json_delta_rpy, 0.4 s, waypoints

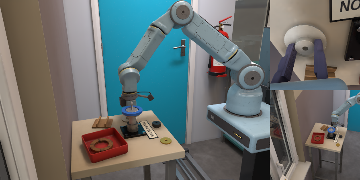R 590 -62 20, 0 0 -100, -7 100 0, 33. Camera 774 805 442, -22 -92 -32, -97 25 -4

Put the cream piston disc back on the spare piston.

{"arm": {"position": {"x": 0.0, "y": 0.0, "z": 5.0}, "grip": 0.32}}
